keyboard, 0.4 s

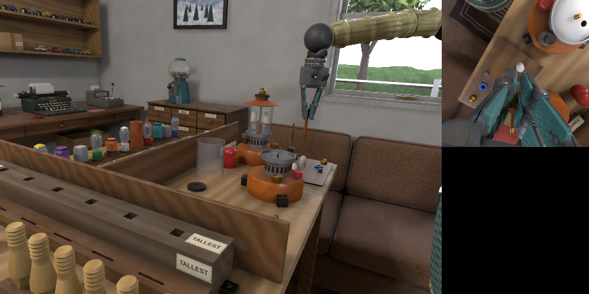R 293 132 948, 0 100 2, -98 0 18, 8. Camera 358, 1 27 96, 100 -5 0

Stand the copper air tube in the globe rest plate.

> a70 r8 s80 x8
